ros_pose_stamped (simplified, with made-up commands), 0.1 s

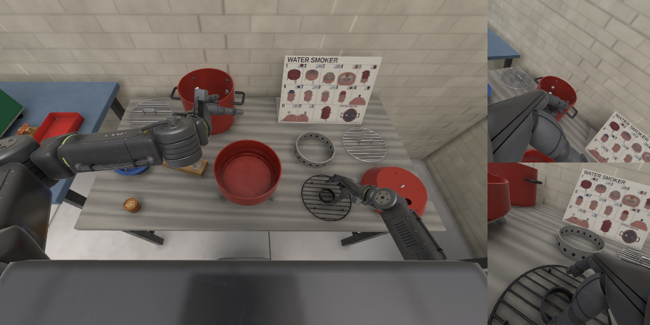R 410 -337 55, 0 42 -91, 100 0 0, 78, tips 13 -7 104, 19 82 107, 5 85 105, -9 34 56, -18 33 50. L 497 43 406, 56 -74 -37, -72 -66 22, 81, tips 13 10 103, 18 -89 104, 3 -89 105, -11 -90 102, -24 -88 86. Base. Head 0 59. Camera 120 -1 754, 51 0 -86, 0 -100 0
right_pose: {position: {x: 0.4098, y: -0.3372, z: 0.0547}, orientation: {x: -0.691, y: -0.690, z: -0.154, w: 0.153}}
right_gripper: {position: 0.0776}
right_thumb: {thumb_x: 0.0126, thumb_y: -0.0067, thumb_z: 0.1042}
right_index: {index_x: 0.0195, index_y: 0.0816, index_z: 0.1066}
right_middle: {middle_x: 0.0055, middle_y: 0.0852, middle_z: 0.1053}
right_ring: {ring_x: -0.0087, ring_y: 0.0339, ring_z: 0.0555}
right_little: {little_x: -0.0183, little_y: 0.0328, little_z: 0.0503}
left_pose: {position: {x: 0.4969, y: 0.0430, z: 0.4065}, orientation: {x: 0.780, y: -0.279, z: 0.469, w: 0.306}}
left_gripper: {position: 0.0806}
left_thumb: {thumb_x: 0.0126, thumb_y: 0.0103, thumb_z: 0.1033}
left_index: {index_x: 0.0178, index_y: -0.0890, index_z: 0.1043}
left_middle: {middle_x: 0.0033, middle_y: -0.0895, middle_z: 0.1053}
left_ring: {ring_x: -0.0106, ring_y: -0.0901, ring_z: 0.1021}
left_little: {little_x: -0.0237, little_y: -0.0879, little_z: 0.0857}
base: {forward: 0.0000, left: 0.0000, turn_left: 0.000}
head: {pan: 0.002, tilt: 1.030}

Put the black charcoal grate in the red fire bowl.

right_pose: {position: {x: 0.4095, y: -0.3373, z: 0.0313}, orientation: {x: -0.691, y: -0.690, z: -0.153, w: 0.152}}
right_gripper: {position: 0.0777}
right_thumb: {thumb_x: 0.0128, thumb_y: -0.0060, thumb_z: 0.1046}
right_index: {index_x: 0.0197, index_y: 0.0849, index_z: 0.1052}
right_middle: {middle_x: 0.0055, middle_y: 0.0854, middle_z: 0.1053}
right_ring: {ring_x: -0.0087, ring_y: 0.0340, ring_z: 0.0548}
right_little: {little_x: -0.0181, little_y: 0.0329, little_z: 0.0504}
left_pose: {position: {x: 0.4970, y: 0.0429, z: 0.4065}, orientation: {x: 0.780, y: -0.279, z: 0.469, w: 0.306}}
head: {pan: -0.001, tilt: 1.031}
